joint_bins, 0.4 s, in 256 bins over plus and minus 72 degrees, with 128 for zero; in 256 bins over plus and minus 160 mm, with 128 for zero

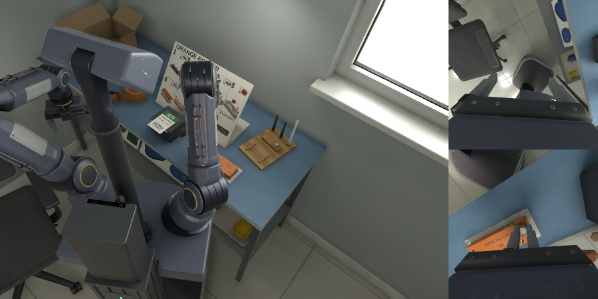R joints -41 42 -39 121 12 28 54, 381 -150 45, 0 0 -100, 83 56 0, 14. L joints -8 -11 -14 125 -25 66 29, 279 299 213, 0 0 -100, 41 -91 0, 110. Torso joints 485. Base. Camera -443 -239 1119, 62 0 -79, 11 -99 8

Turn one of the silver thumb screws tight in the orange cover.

114 139 109 128 161 134 189 22 128 128 128 128 128 128 128 255 128 128 128 128
